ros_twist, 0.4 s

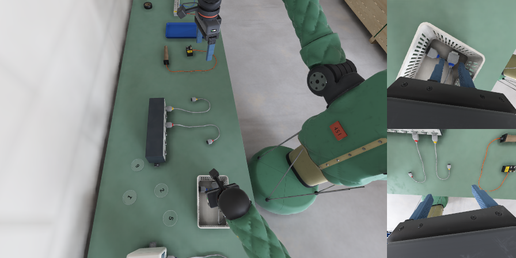R 544 -485 301, 4 -1 -100, -2 -100 1, 93. L 660 -25 33, -3 -34 -94, -100 9 0, 34. Camera 795 48 764, -18 -43 -89, -94 35 1

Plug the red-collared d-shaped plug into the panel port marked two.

right_twist: {linear: {x: 0.118, y: 0.105, z: -0.149}, angular: {x: -0.06, y: -0.37, z: -0.22}}
right_gripper: {position: 0.074}
left_twist: {linear: {x: 0.001, y: 0.000, z: 0.117}, angular: {x: 0.00, y: 0.00, z: 0.22}}
left_gripper: {position: 0.034}
